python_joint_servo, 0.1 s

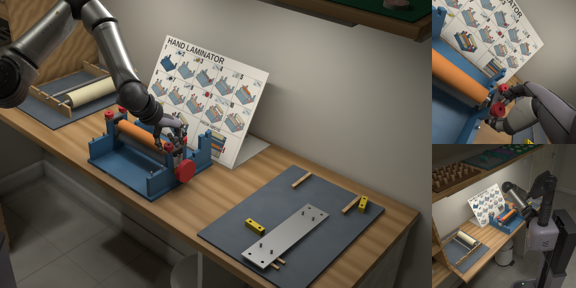R joints 134 34 -96 124 -70 63 64, 78 -554 1002, 0 0 -100, 50 -87 0, 33, tips 13 17 104, 20 62 105, 5 62 105, -8 33 55. Torso joints 816. Base. Camera -1134 -585 1779, 84 -7 -54, -6 -100 2
arm.servo_j([2.347, 0.591, -1.669, 2.165, -1.214, 1.099, 1.124])
arm.gripper.move(0.033)
arm.move_thumb(0.013, 0.017, 0.104)
arm.move_index(0.020, 0.062, 0.105)
arm.move_middle(0.005, 0.062, 0.105)
arm.move_ring(-0.008, 0.033, 0.055)
torso.move(0.816)
base.move(0.000, 0.000, 0.000)

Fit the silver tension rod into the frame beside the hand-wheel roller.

arm.servo_j([2.350, 0.554, -1.711, 2.167, -1.264, 1.119, 1.169])
arm.move_thumb(0.014, 0.016, 0.104)
arm.move_middle(0.005, 0.061, 0.105)
arm.move_ring(-0.008, 0.033, 0.056)
